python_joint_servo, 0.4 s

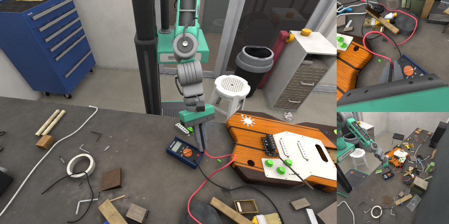R joints 97 38 10 87 -15 15 161, 70 -657 71, 19 -51 -84, -94 -35 0, 9. Torso joints 533. Camera -51 -974 601, 0 68 -74, 100 -1 -1
arm.servo_j([1.686, 0.662, 0.173, 1.513, -0.262, 0.260, 2.807])
arm.gripper.move(0.009)
torso.move(0.533)

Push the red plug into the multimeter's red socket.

arm.servo_j([1.635, 0.690, 0.169, 1.480, -0.130, 0.259, 2.966])
arm.gripper.move(0.000)
